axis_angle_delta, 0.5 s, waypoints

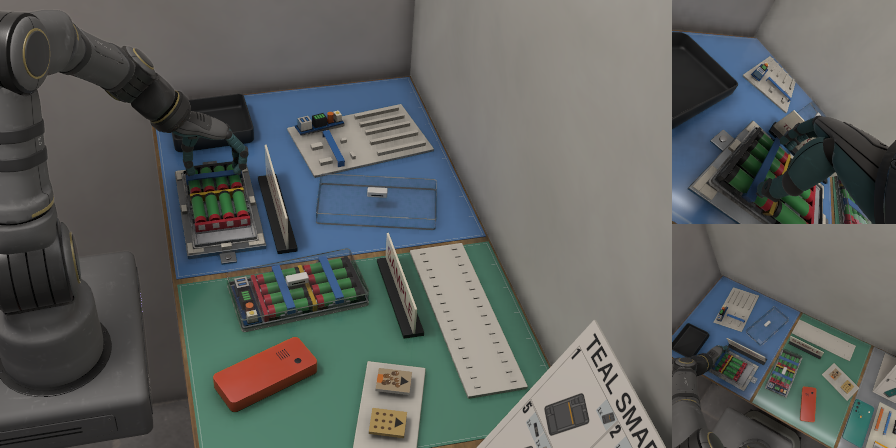R 310 308 52, 2 0 -100, 100 -6 2, 57, tips 13 6 105, 18 75 106, 4 76 105. Base. Camera 223 -973 1043, 16 74 -66, 98 -21 1

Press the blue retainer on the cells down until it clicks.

position: 0.0 0.1 -1.4; gripper: 6.4; thumb: 0.0 -0.5 -0.1; index: 0.0 0.3 0.0; middle: 0.0 0.1 0.0
